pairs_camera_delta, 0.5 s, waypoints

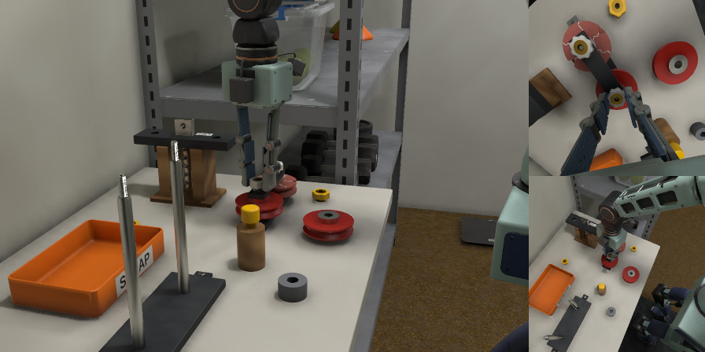R -9 -2 956, 1 94 33, 82 18 -54, 28. Base. Camera 405, -1 -94 -34

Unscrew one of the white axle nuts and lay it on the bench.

position x=+0 y=+0 z=+0 rotation rx=-0.8 ry=-55.4 rz=-19.9 grip=-10
